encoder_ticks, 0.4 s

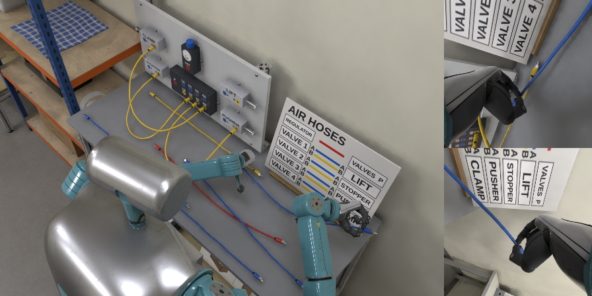R joints 57 36 -43 107 -3 -103 5, 577 -355 211, 10 -78 -61, 100 8 6, 0, tips 18 37 106, 19 54 108, 6 45 62. L joints 46 10 -45 86 -11 -87 27, 597 156 42, 10 46 -88, -99 8 -7, 0, tips 17 -36 106, 19 -53 108, 7 -45 63. Torso joints 300. Base. Camera -156 -495 1337, 45 45 -77, 70 -71 0
2693,2462,1558,3271,2010,878,2108,0,18,37,106,19,54,108,6,45,62,2575,2164,1531,3024,1927,1056,2352,0,17,-36,106,19,-53,108,7,-45,63,300,0,0,2048

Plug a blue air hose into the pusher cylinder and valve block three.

2674,2441,1574,3349,2096,912,2072,0,19,42,104,20,49,105,6,45,62,2578,2246,1557,3215,2037,1012,2251,0,18,-43,103,20,-46,104,7,-45,63,300,0,0,2048
